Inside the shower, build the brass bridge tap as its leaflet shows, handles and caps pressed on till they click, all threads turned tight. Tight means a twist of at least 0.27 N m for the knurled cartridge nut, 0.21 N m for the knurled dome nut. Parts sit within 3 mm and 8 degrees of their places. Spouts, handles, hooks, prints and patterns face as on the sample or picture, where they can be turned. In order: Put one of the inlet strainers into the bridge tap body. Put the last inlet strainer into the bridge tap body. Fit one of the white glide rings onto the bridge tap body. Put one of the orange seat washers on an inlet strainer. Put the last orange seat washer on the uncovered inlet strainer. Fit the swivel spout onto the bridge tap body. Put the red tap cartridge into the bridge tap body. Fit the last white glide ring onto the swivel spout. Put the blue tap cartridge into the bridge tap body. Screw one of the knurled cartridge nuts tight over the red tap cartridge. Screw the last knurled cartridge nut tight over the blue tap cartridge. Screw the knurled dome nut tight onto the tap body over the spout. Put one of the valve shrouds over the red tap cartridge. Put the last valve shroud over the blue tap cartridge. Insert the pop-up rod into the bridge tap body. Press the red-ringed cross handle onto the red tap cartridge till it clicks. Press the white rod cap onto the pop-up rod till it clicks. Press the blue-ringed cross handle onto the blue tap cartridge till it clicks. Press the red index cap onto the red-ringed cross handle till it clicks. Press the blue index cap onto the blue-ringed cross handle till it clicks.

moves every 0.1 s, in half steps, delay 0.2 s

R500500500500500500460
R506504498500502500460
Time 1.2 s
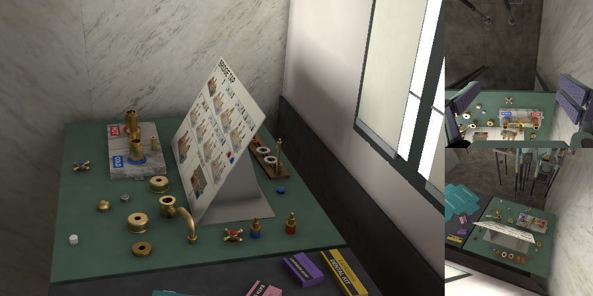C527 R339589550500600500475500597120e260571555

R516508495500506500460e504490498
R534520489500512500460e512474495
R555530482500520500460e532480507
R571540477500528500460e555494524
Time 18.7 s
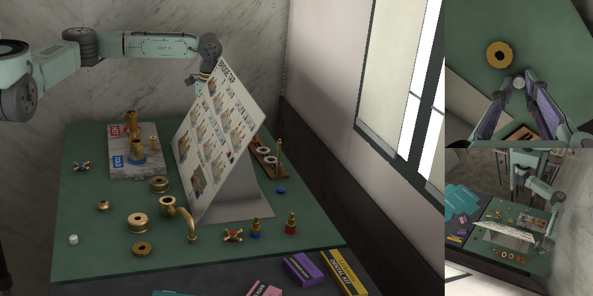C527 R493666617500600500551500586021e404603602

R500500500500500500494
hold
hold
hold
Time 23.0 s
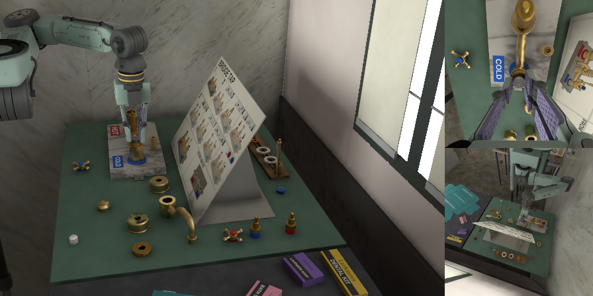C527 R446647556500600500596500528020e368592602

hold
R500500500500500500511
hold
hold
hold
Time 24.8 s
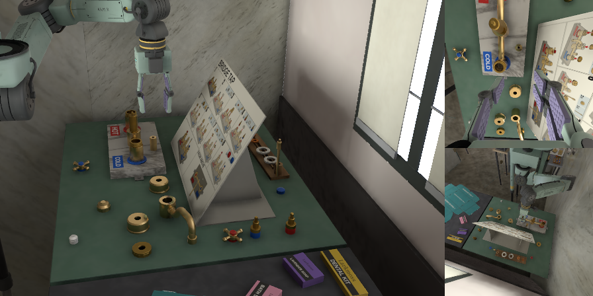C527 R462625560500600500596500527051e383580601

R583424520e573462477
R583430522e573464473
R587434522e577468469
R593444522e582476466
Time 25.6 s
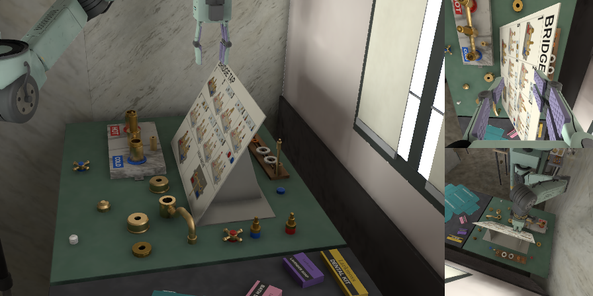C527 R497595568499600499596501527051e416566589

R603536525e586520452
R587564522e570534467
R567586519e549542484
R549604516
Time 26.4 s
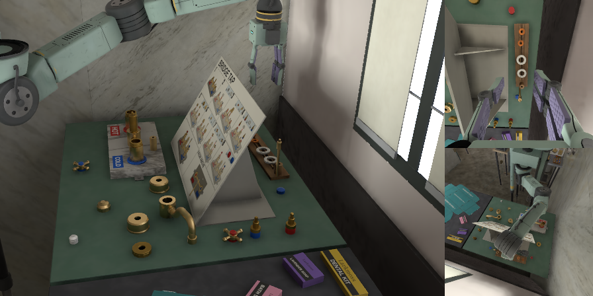C527 R531615576499600500597501526051e444577577

R502610500e493552520
R498606500e489552520
R498592500
R498566500
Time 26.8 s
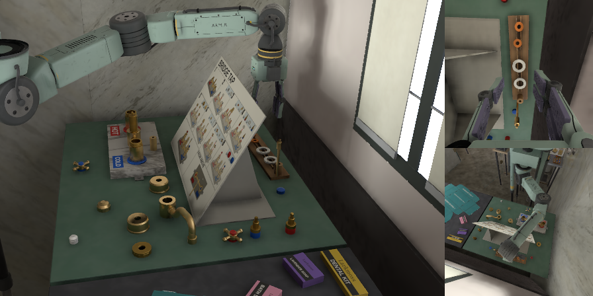C527 R532639576499600500597501525051e443588581

R500540500
R500518500
hold
hold
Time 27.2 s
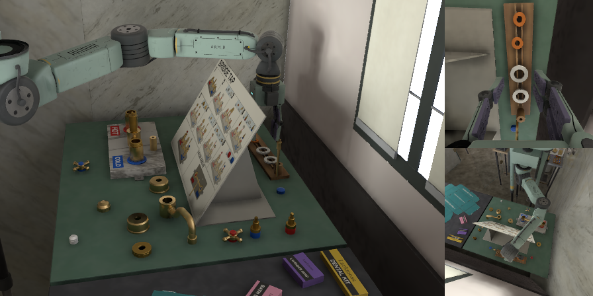C527 R532654576500600500597501525051e442596583

hold
Re500482498
Re498456494
Re501440488
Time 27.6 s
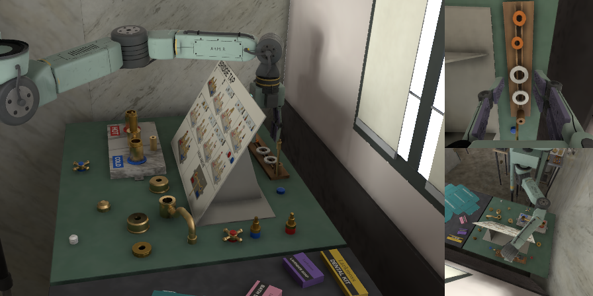C527 R532655576500600500597500525051e442596583

Re501438484
Re503440480
Re505444476
Re507446472
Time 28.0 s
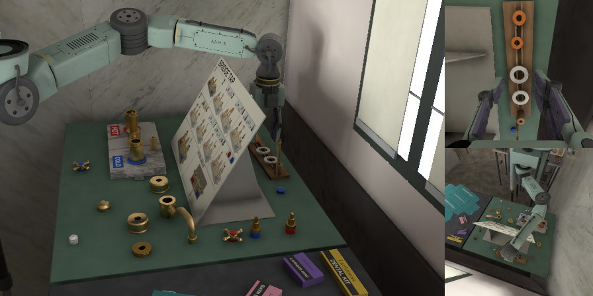C527 R532655576500600500597500525051e442586581

Re509448468
Re510450464
Re512456462
Re512460462
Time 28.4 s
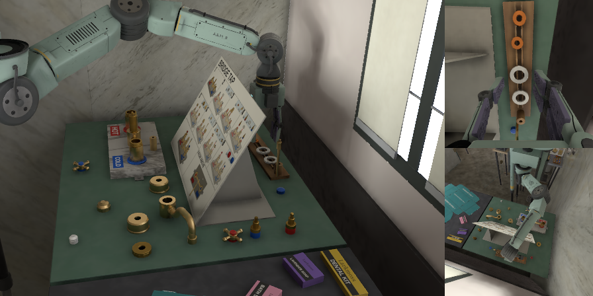C527 R532655576500600500597500525051e444574575

R500500500e514464461
Re514470463
hold
hold
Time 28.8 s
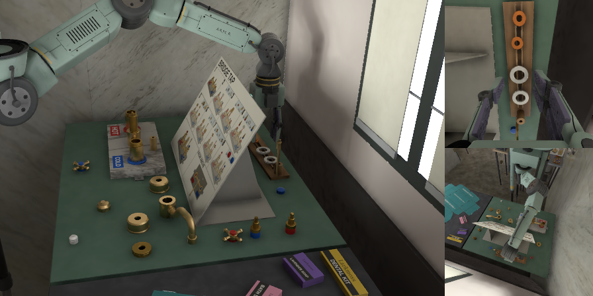C527 R532655576500600500597500525051e447566567

hold
R500508500
R500516500
R500530500e497520514
R500538500e497528520
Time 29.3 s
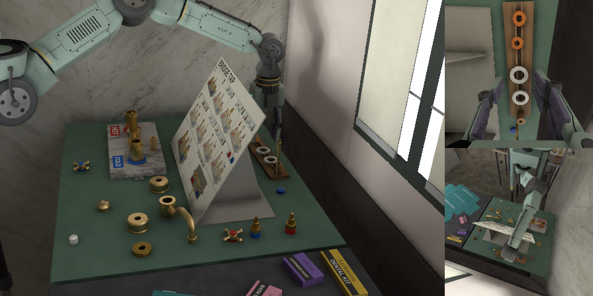C527 R532655576500600500597500525051e448564565

R500534502e497528520
R500522500e497518514
R500510500e496508508
hold
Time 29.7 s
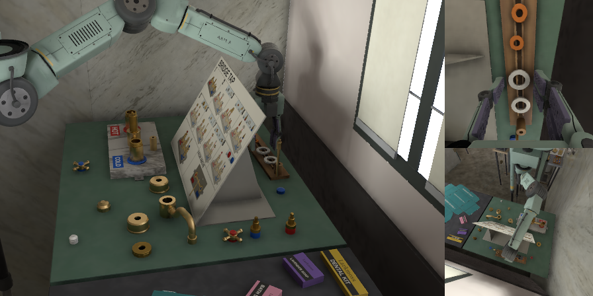C527 R532662576500600500597501525051e448569568

hold
R500500500502500500483
hold
hold
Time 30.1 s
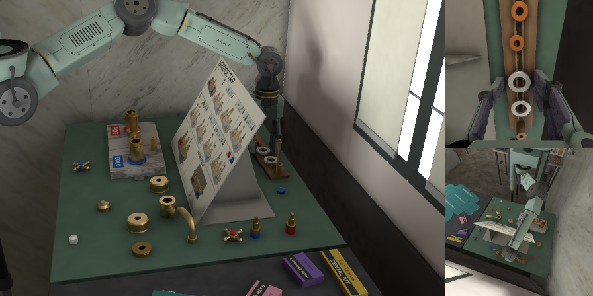C527 R532663576500600500597500525051e448570569

hold
hold
R500500500500500500494
hold
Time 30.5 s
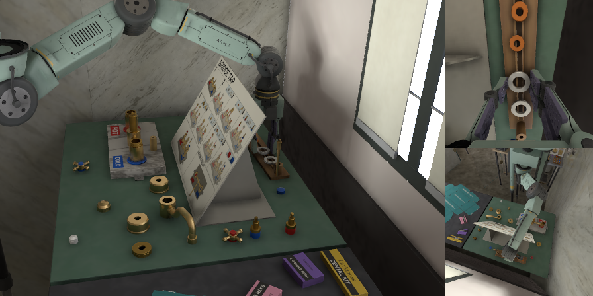C527 R532663576500600501597500525038e448570569

hold
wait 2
R500492500
R500484500e492500508
R500474500e489502514
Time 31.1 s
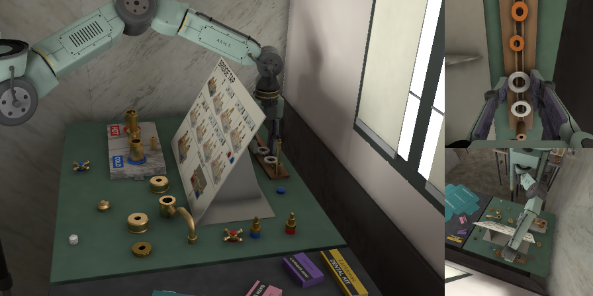C527 R532663576500600501597500525037e448570569

R500470500498500500500e487504515
R500472500e489500512
R500480500e494502508
R500488500
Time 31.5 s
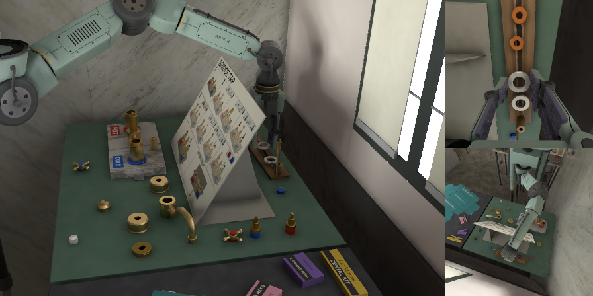C527 R532658576500600500597500525037e446570571

hold
hold
hold
R498490506
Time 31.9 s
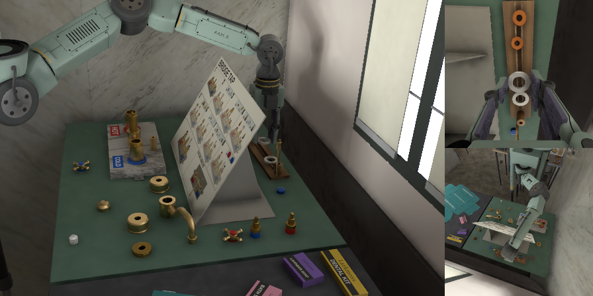C527 R532655576500600500597500525037e445570572

R495478514e490500510
R491456534e481504521
R484444551e473508529
R475430569e466510537
R469428577e464516538
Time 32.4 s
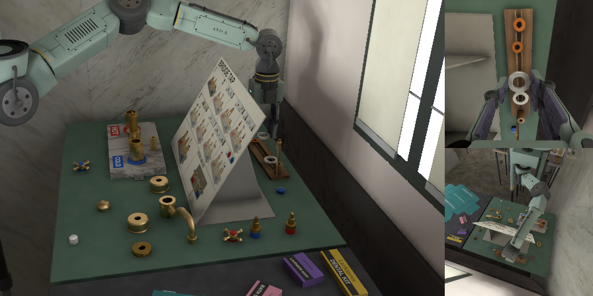C527 R531651579500600500597500525037e443570574

R464428581e464516534
R456430582e467506529
R447432578e461500528
R437438569
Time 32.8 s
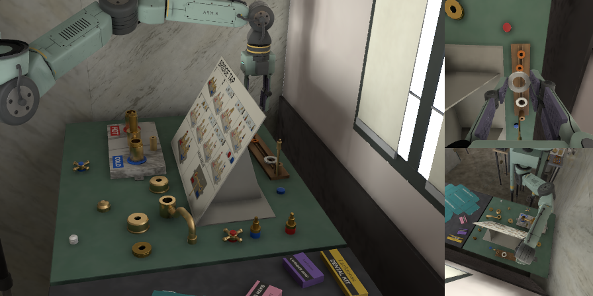C527 R525636595500600500597500525037e436573581

R423450559e435486531
R408460546e414486538
R395476523e396494543
R390488503e384498539
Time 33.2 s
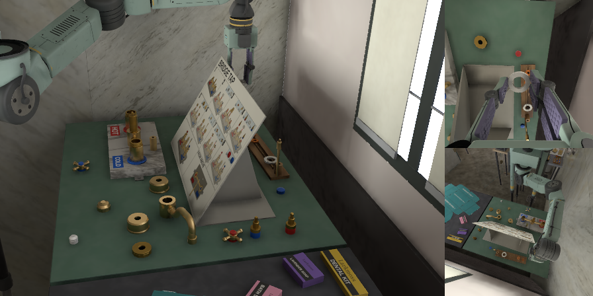C527 R512623610500600500597500525037e425571588

R389500481
R391508465e387506523
R396512453e391518519
R400516446e397514510
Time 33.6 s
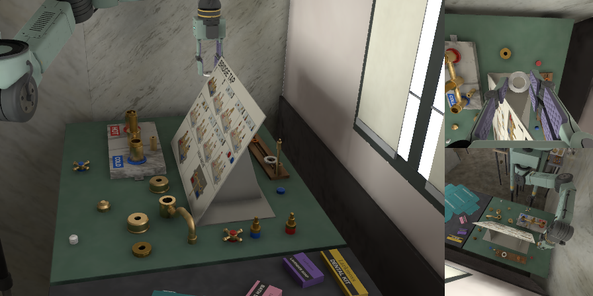C527 R490620612501600501597499525037e401570596

R403518438
R405518432
R409520428e413498486
R411522426
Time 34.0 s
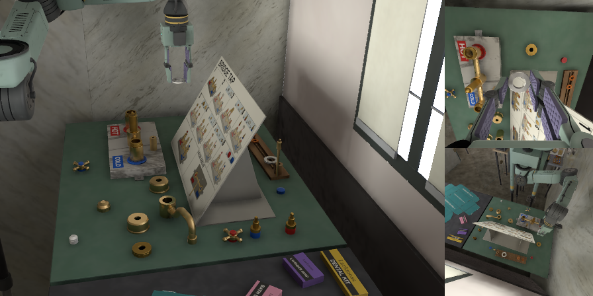C527 R468622601501600501597499525037e378572598

R415524430
R423526439e427510481
R444530456
R463534470
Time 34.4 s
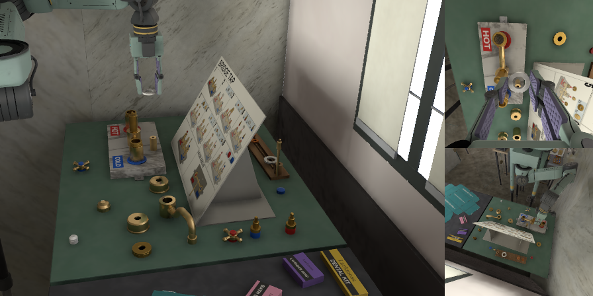C527 R450626587501600501597499525037e359573595

R483534483
R494528494
R500514498
hold
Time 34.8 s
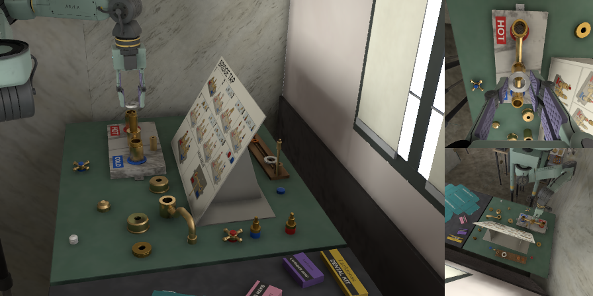C527 R441633580500600500597500525037e351575593

hold
hold
R500506500
R500512500
R500518500
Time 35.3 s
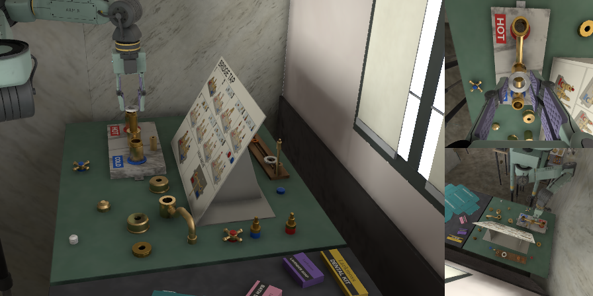C527 R441635580500600500597500525037e351576593

R500518500e500500500
R500518500
R500518500
R500518500
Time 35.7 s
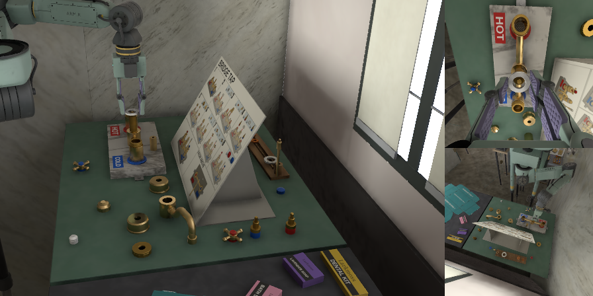C527 R441638580500600500597500525037e351577593

R500516500
hold
R500504500
hold
